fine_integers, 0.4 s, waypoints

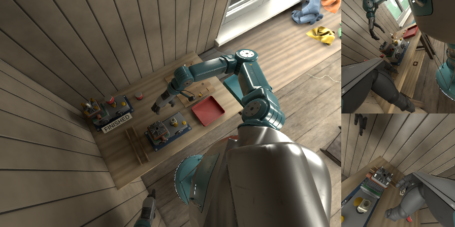R 400 -247 229, -1 2 -100, 68 73 0, 68, tips 15 6 124, 24 88 126, 6 89 126. L 280 183 173, 0 0 -100, -34 94 0, 64, tips 15 7 124, 15 -100 125, 7 -44 75. Base. Camera 234 21 993, 16 -31 -94, -92 -38 -3
40009,-24726,22936,-11482,-29068,-170,6800,1498,568,12440,2409,8822,12568,590,8914,12557,28023,18260,17320,5483,-30929,-4,6422,1536,729,12423,1480,-10030,12493,663,-4356,7454,0,0,0

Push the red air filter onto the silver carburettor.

47980,-27664,18089,-15796,-27251,-328,6130,1498,1094,12441,2353,8517,12568,589,8502,12508,28020,18266,17317,5482,-30926,-1,6462,1544,715,12428,1478,-10103,12465,665,-4357,7466,0,-3,-3
